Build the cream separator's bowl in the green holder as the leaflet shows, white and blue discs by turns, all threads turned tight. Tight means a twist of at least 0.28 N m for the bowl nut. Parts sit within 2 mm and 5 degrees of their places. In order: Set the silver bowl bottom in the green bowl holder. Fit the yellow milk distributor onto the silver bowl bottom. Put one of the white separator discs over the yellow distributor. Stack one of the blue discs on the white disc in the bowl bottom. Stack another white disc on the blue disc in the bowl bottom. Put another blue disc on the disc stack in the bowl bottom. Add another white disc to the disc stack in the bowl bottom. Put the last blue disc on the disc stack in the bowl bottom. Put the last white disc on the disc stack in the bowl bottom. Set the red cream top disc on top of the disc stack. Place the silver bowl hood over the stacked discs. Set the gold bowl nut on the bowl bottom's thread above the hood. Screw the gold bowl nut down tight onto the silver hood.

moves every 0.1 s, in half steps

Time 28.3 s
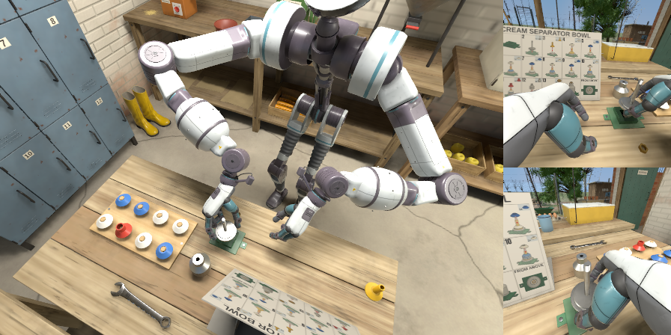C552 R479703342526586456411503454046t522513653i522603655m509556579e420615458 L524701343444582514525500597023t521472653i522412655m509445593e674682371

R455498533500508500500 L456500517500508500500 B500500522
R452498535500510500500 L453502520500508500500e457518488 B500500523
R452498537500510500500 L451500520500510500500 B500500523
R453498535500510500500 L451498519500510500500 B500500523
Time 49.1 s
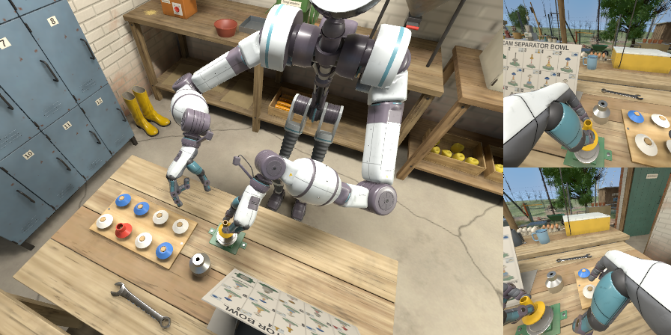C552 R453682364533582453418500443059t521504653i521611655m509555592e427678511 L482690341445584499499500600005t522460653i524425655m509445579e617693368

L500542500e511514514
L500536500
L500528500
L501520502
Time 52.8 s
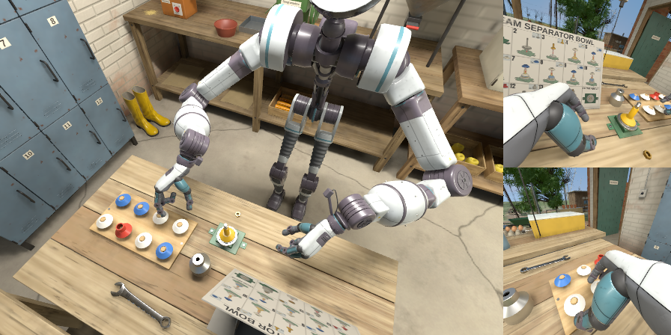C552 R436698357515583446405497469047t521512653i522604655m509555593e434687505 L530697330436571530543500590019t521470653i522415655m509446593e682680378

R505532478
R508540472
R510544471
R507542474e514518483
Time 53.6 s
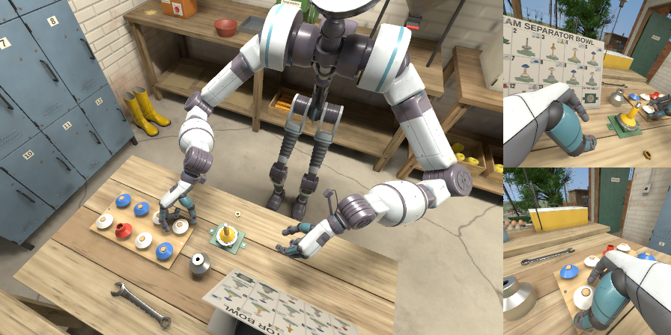C552 R439711349515583447405497469047t521512653i522604655m509555593e440694499 L529697330436571530543500590019t521470653i522415655m509446593e682680378

hold
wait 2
R498502501t500503500i500498500
Rt500506500i500495500
Rt500509500i500492500
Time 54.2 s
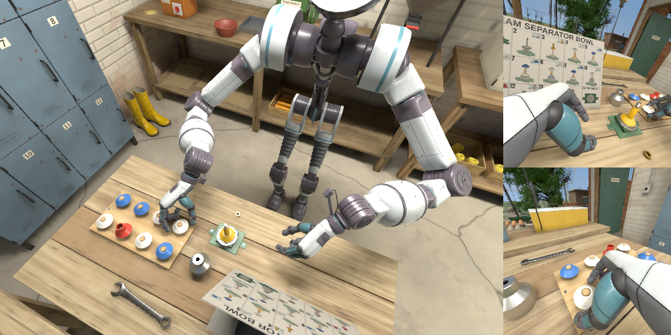C552 R438711349515583446405497469044t521514653i522602655m509555593e440694499 L529697330436571530543500590019t521470653i522415655m509446593e682680378

Rt500505500i500495500
Rt500504500i500495500
Rt500503500i500495500
Rt500499500i500499500
Rt500502500i500497500m500500499
Rt500504499i500496499m500499496
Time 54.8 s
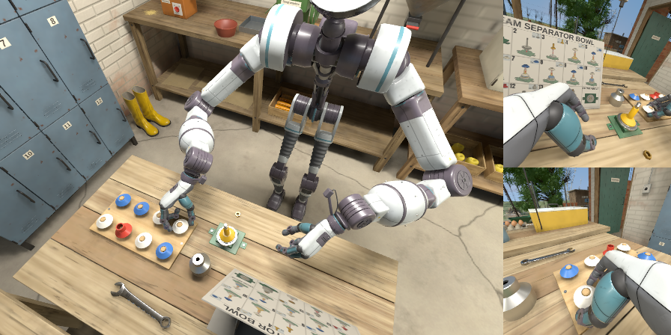C552 R438711349515583446405497469036t521518653i521596655m509555593e440694499 L529697330436571530543500590019t521470653i522415655m509446593e682680378

Rt500506499i500495499
Rm500500496
Rm500500496
Rm500500496
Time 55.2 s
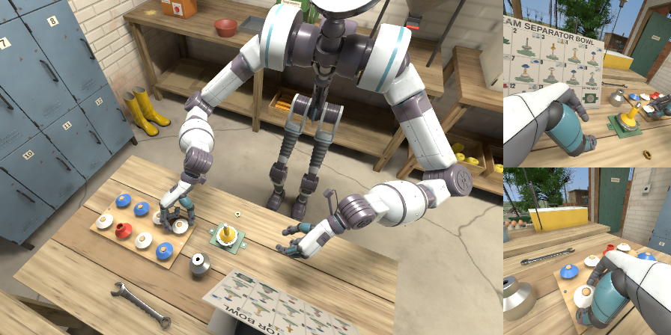C552 R438711349515583446405497469034t521520653i521595654m509554588e440694499 L529697330436571530543500590019t521470653i522415655m509446593e682680378

Ri501495500m500500496
hold
R500494500
R500482500
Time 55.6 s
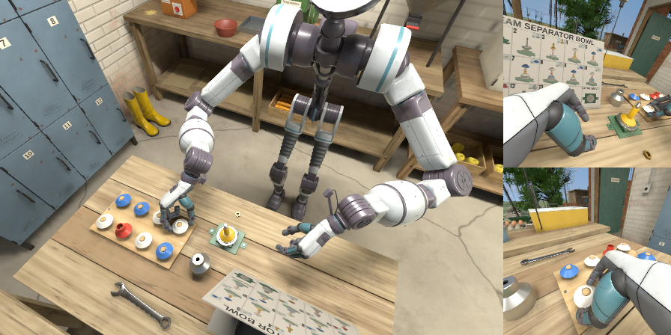C552 R438711349515583446405497469034t521520653i522595655m509554584e440694499 L529697330436571530543500590019t521470653i522415655m509446593e682680378

R502462499
R504442499
R515428496500498500500e482480478
R530422493500494500500e481480471
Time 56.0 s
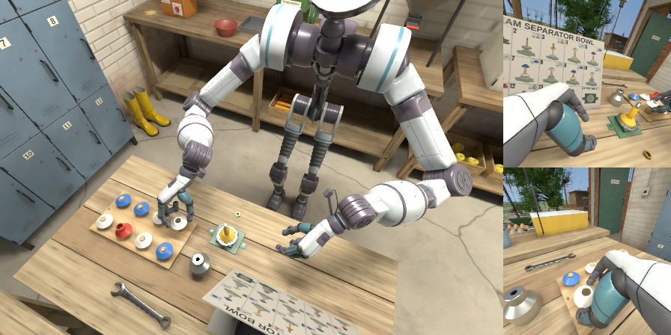C552 R439701349515583446405497469034t521520653i522595655m509554584e438692496 L529697330436571530543500590019t521470653i522415655m509446593e682680378

R546422490500492500500e488484463
R559426487502490499500e494490455
R570434484502488499500e499492452
R580452480500486500500e506500451
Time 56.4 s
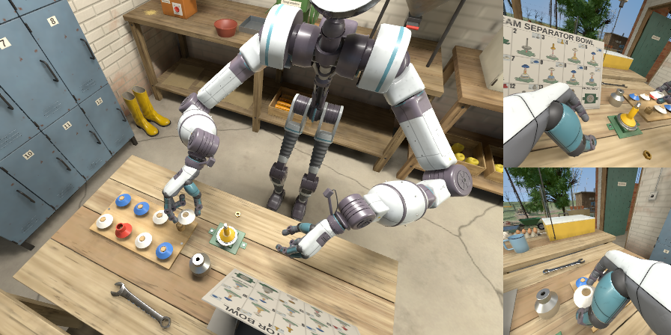C552 R451685347518583447407497463034t521520653i522595655m509554584e436689487 L529697330436571530543500590019t521470653i522415655m509446593e682680378

R589474478500484500500e514508454
R599494475500482500500e523516455
R597506476500482497500e526518460
R594516479500484497500e527522467
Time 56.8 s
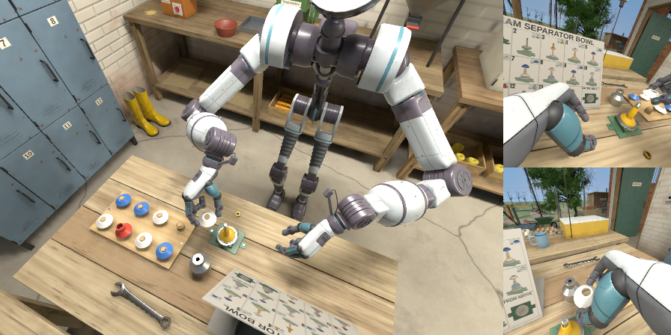C552 R470683342524583450412497452034t521520653i522595655m509554584e440692478 L529697330436571530543500590019t521470653i522415655m509446593e682680378

R573516484500486500500
R551516489500490500500
R526508494
R512504498
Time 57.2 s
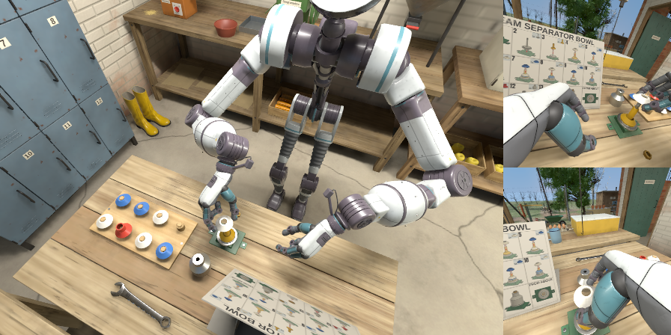C552 R482685340528583452416497446034t521520653i522595655m509554584e444695474 L530697330436571530543500590019t521470653i522415655m509446593e682680378

hold
hold
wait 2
R500508500t501505500m500501499
R500518500
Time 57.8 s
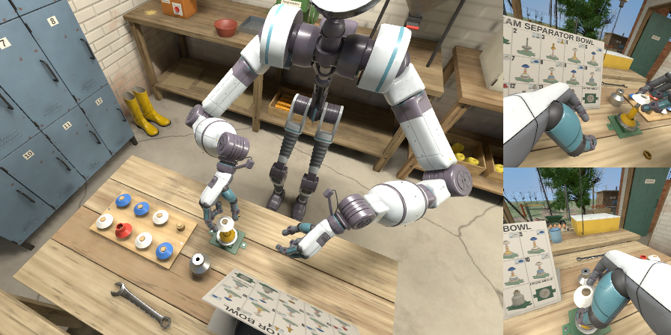C552 R482686340528583452416497446035t521520653i522595655m509554584e444695474 L530697330436571530543500590019t521470653i522415655m509446593e682680378

R501532502
R498540501
R498546501
R500548500e504508523
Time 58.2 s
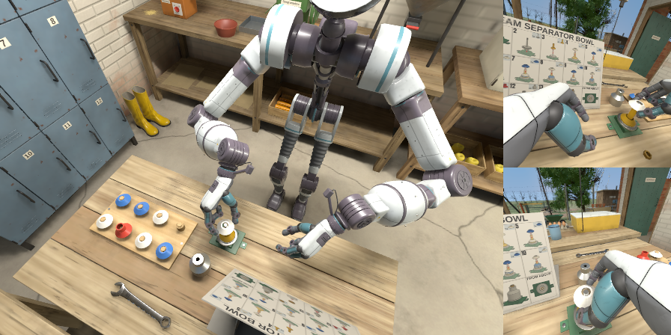C552 R482693340528583452416497446035t521520653i522595655m509555583e446698478 L530697330436571530543500590019t521470653i522415655m509446593e682680378

R501548502
R498548501
R500546500
R500542500
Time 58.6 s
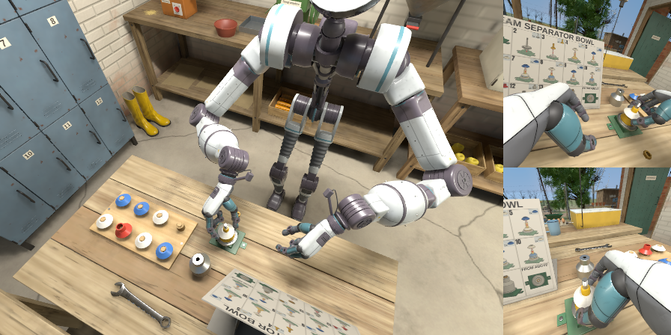C552 R482703340528583452416497446035t522520653i522595655m509555583e447700482 L529697330436571530543500590019t521470653i522415655m509446593e682680378

R500534500
R500524500
R500510500
hold
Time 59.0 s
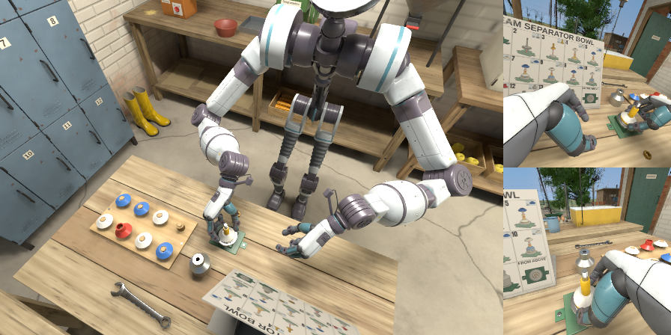C552 R482708340528583452416497446035t522520653i522595655m509555583e449701484 L529697330436571530543500590019t521470653i522415655m509446593e682680378

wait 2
Rt501502500i500498500
Rt500501500i500499500
Rt500499500i500501500
hold
Rt500499500i500501500
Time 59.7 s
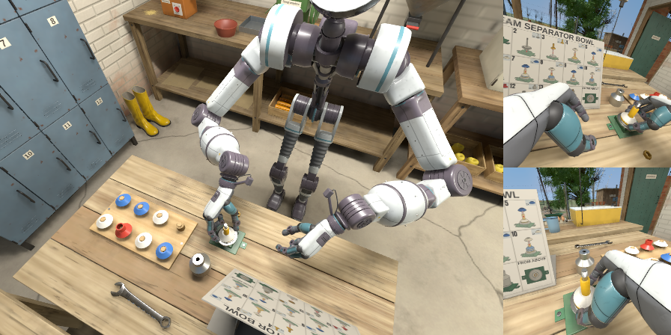C552 R482708340528583452416497446037t522519653i522596655m509555583e449701484 L529697330436571530543500590019t521470653i522415655m509446593e682680378

Rt500498500i500501500
Rt500495500i500505500m500500501
Rt500493500i500508500m500499505
Rm500499507
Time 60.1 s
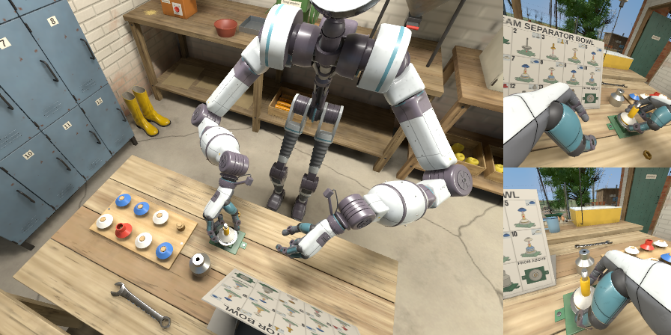C552 R482708340528583452416497446043t522514653i522601655m509555585e449701484 L529697330436571530543500590019t521470653i522415655m509446593e682680378

Rm500500507
hold
Rm500500503
hold
hold
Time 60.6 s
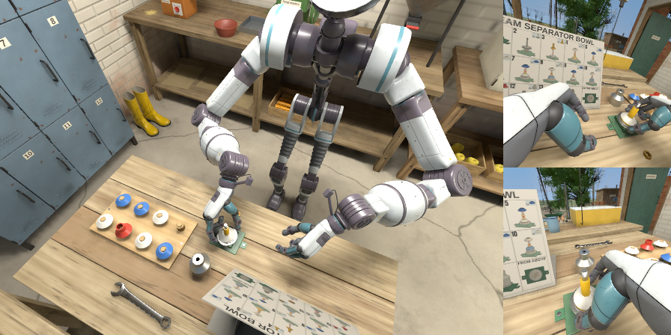C552 R482708340528583452416497446048t522511653i522605655m509554593e449701484 L529697330436571530543500590019t521470653i522415655m509446593e682680378

R500496503
R496486508
R491470518e479484509
R483452527
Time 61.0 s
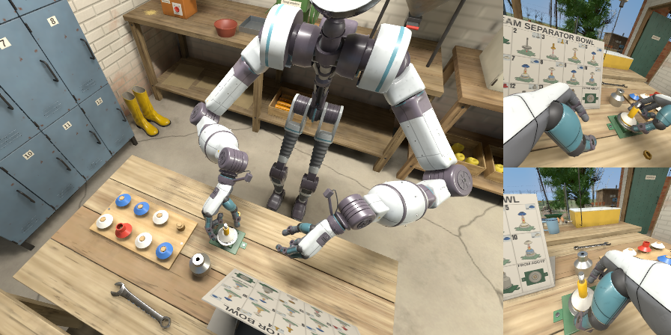C552 R481704343528583451416497447048t522511653i522605655m509554593e447700485 L530697330436571530543500590019t521470653i522415655m509446593e682680378

R474442532
R465442529500502500500
R453456518500504500500
R439474504500506500500e473476512
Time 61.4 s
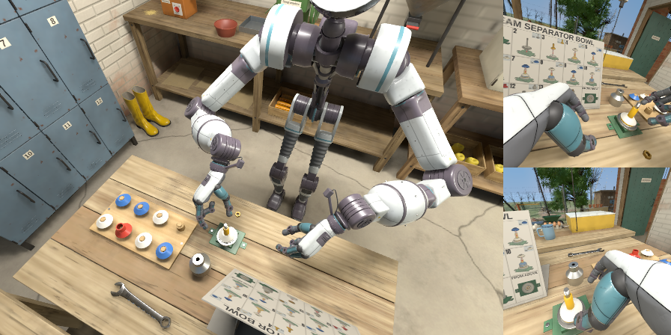C552 R473694348527583451414497448048t522511653i522605655m509554593e441695488 L530697330436571530543500590019t521470653i522415655m509446593e682680378

R427492490500510500500e478480508
R413502483499512498500e484484506
R406506477497514500500e490488503
R400508476497516500500e490488500
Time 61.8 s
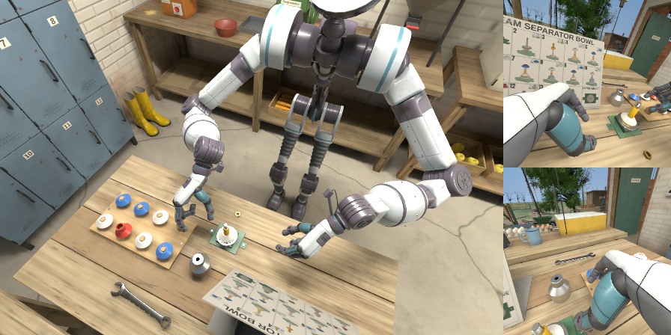C552 R455694343523582448411497455048t522511653i522605655m509554593e438691490 L529697330436571530543500590019t521470653i522415655m509446593e682680377

R397510476498516501500
R397510476500516500500
R401508475498516501500
R411506478497514500500
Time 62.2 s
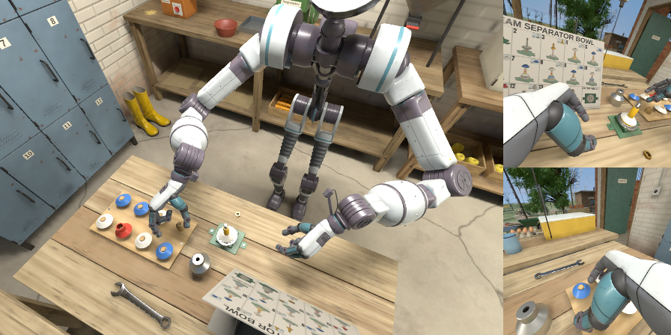C552 R435696338518582446406497465048t522511653i522605655m509554593e436689488 L529697330436571530543500590019t521470653i522415655m509446593e682680378

R428508485498512501500e494492489
R450504490498508501500
R474502493498506501500
hold
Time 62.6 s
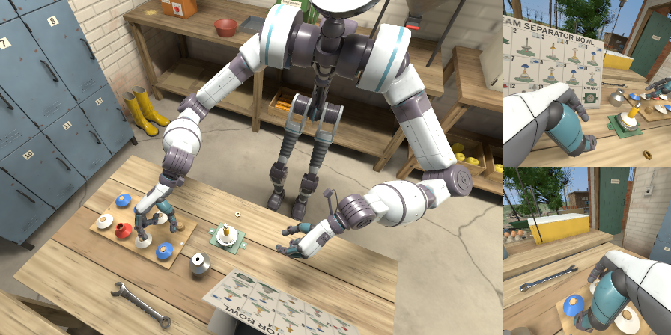C552 R425697336515581444405497470048t522511653i522605655m509554593e435688486 L529697330436571530543500590019t521470653i522415655m509446593e682680378

hold
hold
hold
hold
R500506497i500499500
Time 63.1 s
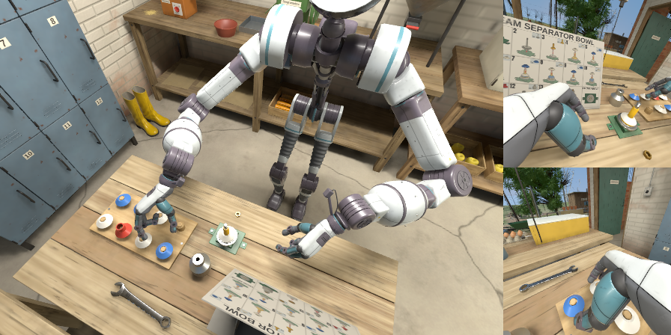C552 R426697336515581444405497470048t522511653i522605655m509554593e436688486 L529697330436571530543500590019t521470653i522415655m509446593e682680377

R502512493
R504522486
R508532478
R508540472
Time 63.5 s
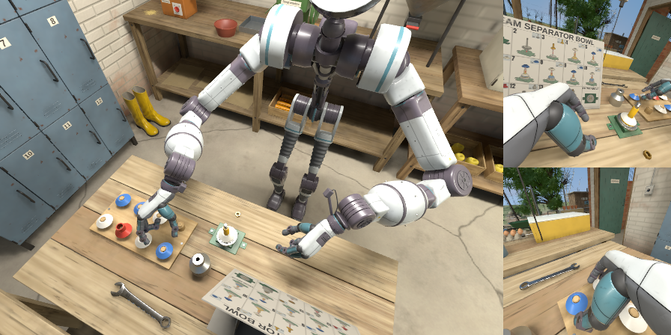C552 R427702332515581444405497470048t522511653i522604655m509554593e437690484 L529697330436571530543500590019t521470653i522415655m509446593e682680377

R509544470
R507540471t500501500
R506536476e512508483
R503526485
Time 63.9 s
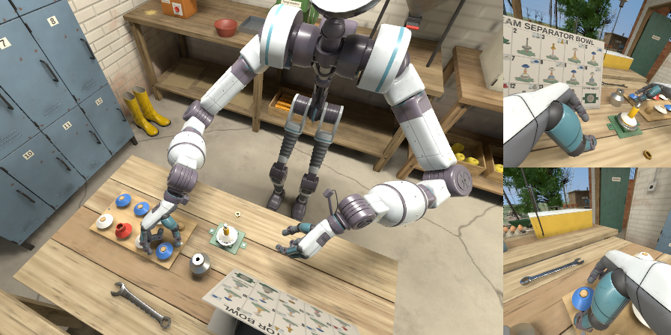C552 R428710327515581444405497470047t522512653i522604655m509554593e441693480 L530697330436571530543500590019t521470653i522415655m509446593e682680377

R502516490
hold
R502502499
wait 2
Rt500504500i500497500
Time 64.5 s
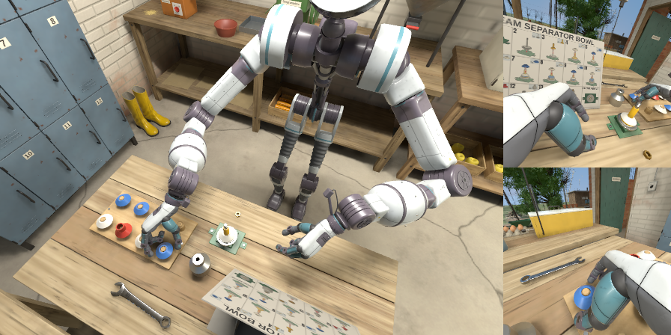C552 R428711326515581444405497470047t522512653i522604655m509554593e442694479 L529697330436571530543500590019t521470653i522415655m509446593e682680378

Rt500507500i500493500
Rt500510500i500491500
Rt500501500i500499500
Rt500504500i500496500m500500497
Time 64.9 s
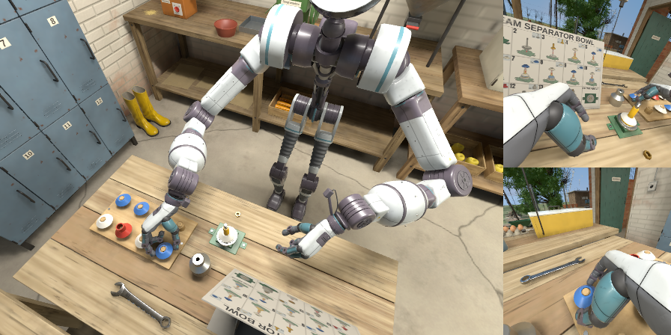C552 R428711326515581444405497470037t522519653i522598655m509554593e442694479 L529697330436571530543500590019t521470653i522415655m509446593e682680378

Rt500504500m500499496
Ri500495500m500500496
Rt500505499i500495499m500500496
Rt500505499m500500496
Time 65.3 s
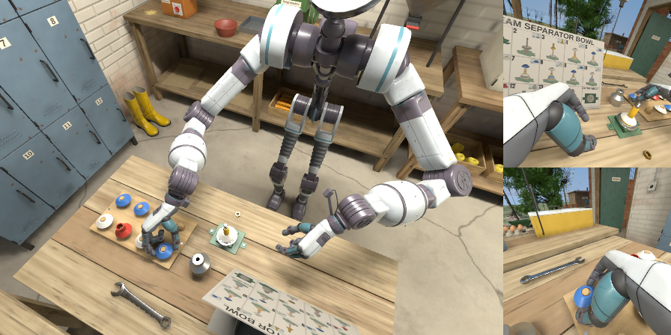C552 R428711326515581444405497470034t521520653i521595655m509554587e442694479 L529697330436571530543500590019t521470653i522415655m509446593e682680378

Ri501495499m500500496
hold
R502500499t501505500m500501498
hold
hold
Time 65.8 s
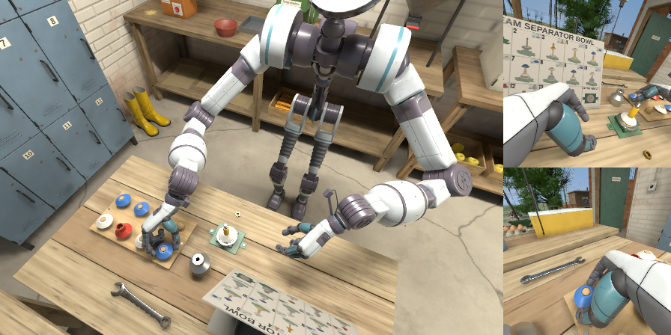C552 R429711326515581444405497470034t521520653i522595654m509555583e442694479 L529697330436571530543500590019t521470653i522415655m509446593e682680378

hold
hold
R500488500
R500474500
R503450500
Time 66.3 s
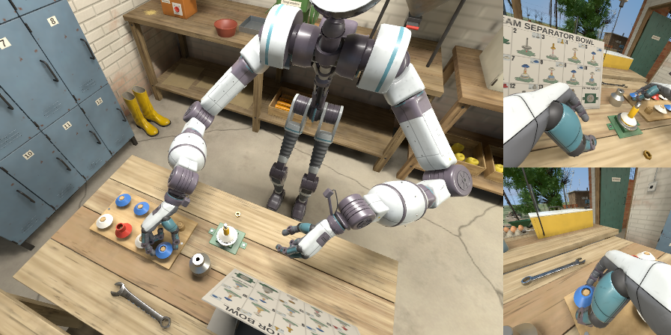C552 R429710326515581444405497470034t522520653i522595654m509555583e442693478 L529697330436571530543500590019t521470653i522415655m509446593e682680378

R508434501500498500500
R522422505500496500500e483476488
R539422509500494500500e481478490
R554420512500492500500e485480489
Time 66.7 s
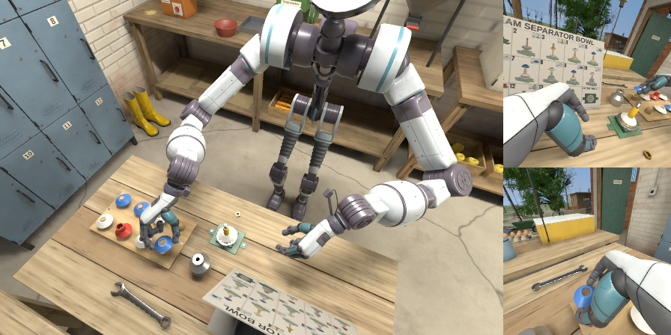C552 R433694327516581444405497468034t522520653i522595654m509555583e439689476 L529697330436571530543500590019t521470653i522415655m509446593e682680378

R566420513502490499500e490484485
R578426516502488499500e496488485
R589444520502486499500e500496487
R599468522500486500500e505504493
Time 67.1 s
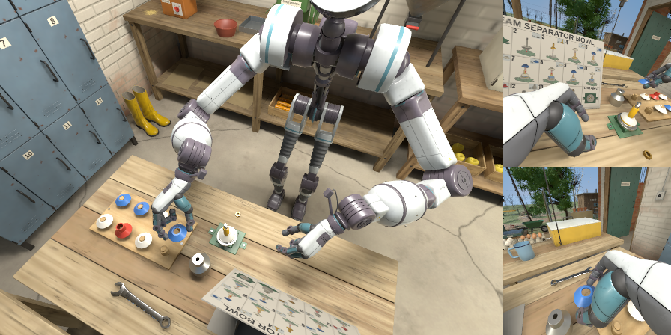C552 R448680331520581446408497461034t522520653i522595654m509555583e438687474 L530697330436571530543500590019t521470653i522415655m509446593e682680378

R603486524500484500500
R606506524502484499500
R603518524502484499500
R596530522502486499500
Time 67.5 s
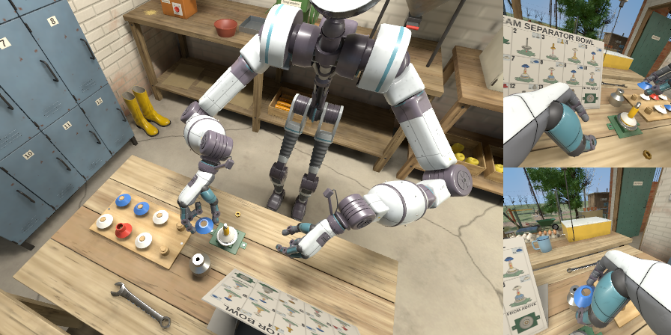C552 R469679336525581448412497452034t522520653i522595654m509555583e441691474 L529697330436571530543500590019t521470653i522415655m509446593e682680378

R582534520502488499500e517522512
R558528514500490500500
R536520509
R517512504
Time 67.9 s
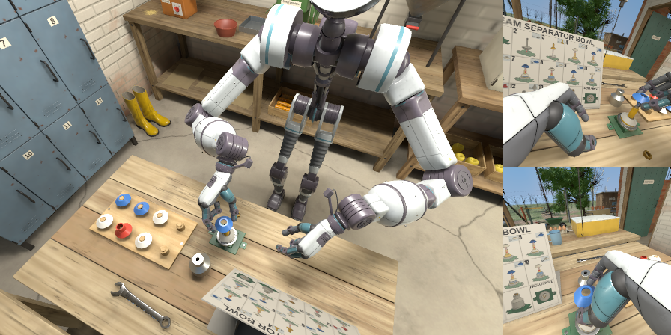C552 R482685340528582450416496447034t522520653i522595654m509555583e444695476 L530697330436571530543500590019t521470653i522415655m509446593e682680378

R506502501500498497500
hold
hold
hold
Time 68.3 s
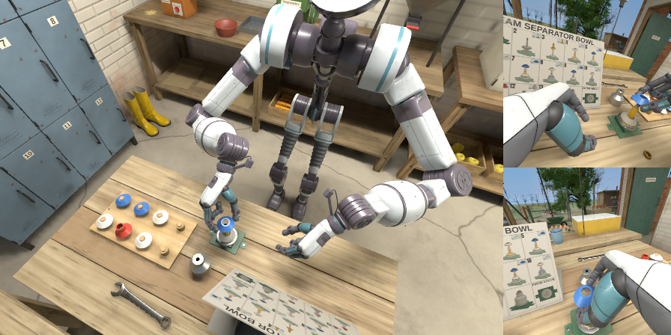C552 R483685340530581450416497446034t522520653i522595654m509555583e444695476 L529697330436571530543500590019t521470653i522415655m509446593e682680378

R498508501
R497516503
R497530503
R498538501
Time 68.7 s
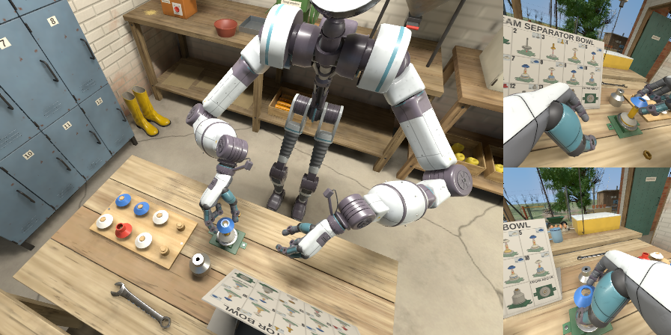C552 R482689340530581450416498446034t522520653i522595654m509555583e444696478 L529697330436571530543500590019t521470653i522415655m509446593e682680378

R501546502e505510519
R500546500
R500548500
R500548500
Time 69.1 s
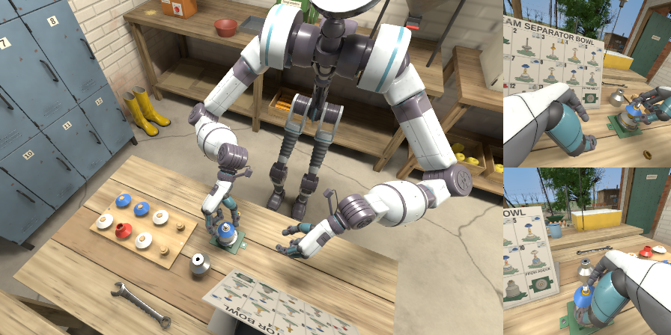C552 R482699340530581450416498446034t522520653i522595654m509555583e446698482 L529697330436571530543500590019t521470653i522415655m509446593e682680378

R500544500
R500542503
R498530501e502504512
R498522501
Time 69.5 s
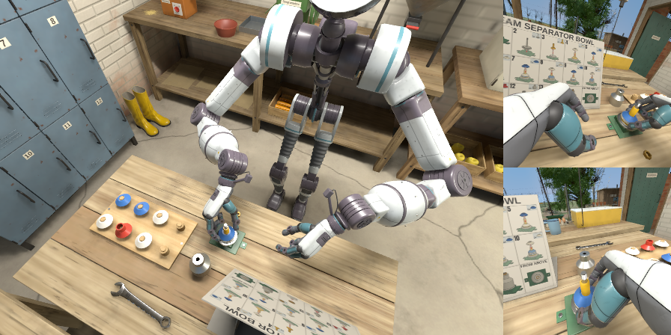C552 R482706340530581450416497446034t522520653i522595654m509555583e448701485 L530697330436571530543500590019t521470653i522415655m509446593e682680377

R500510500
hold
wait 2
Rt500503500i500498500
Rt500499500i500499500
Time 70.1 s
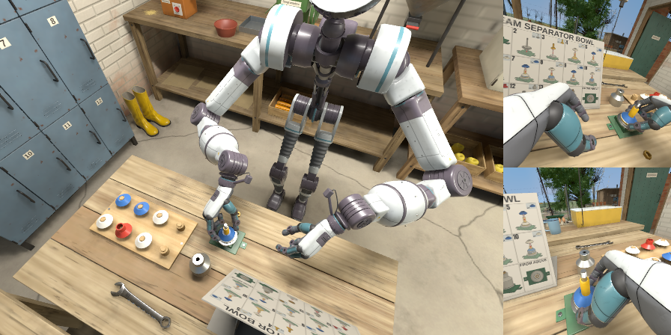C552 R482707340530581450416497446035t522520653i522596654m509555583e448701485 L529697330436571530543500590019t521470653i522415655m509446593e682680377

Ri500501500
Rt500499500
Rt500499500i500501500
Ri500501500
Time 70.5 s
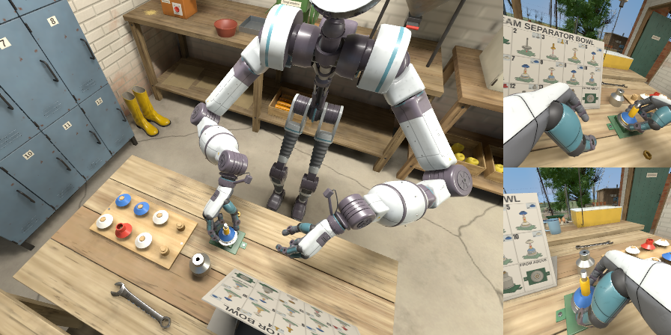C552 R482707340530581450416497446037t521518653i521597654m509555583e448701485 L529697330436571530543500590019t521470653i522415655m509446593e682680377

Rt500495500i500505500m500500501
Rt500492500i500508500m500499505
Rm500500507
Rt500496500m500500507
